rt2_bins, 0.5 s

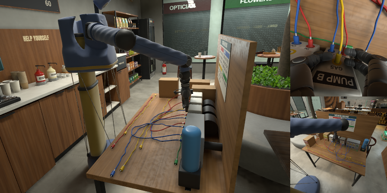R 777 -545 94, 7 -2 -100, 9 100 -1, 30, tips 0 -27 159, 15 24 160, -15 26 160. Base. Camera 542 -1743 637, -5 94 -34, 100 4 -5

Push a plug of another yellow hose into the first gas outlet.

0 122 130 142 128 128 128 230 128 137 125 128 121 126 128 121 125 128 128 128
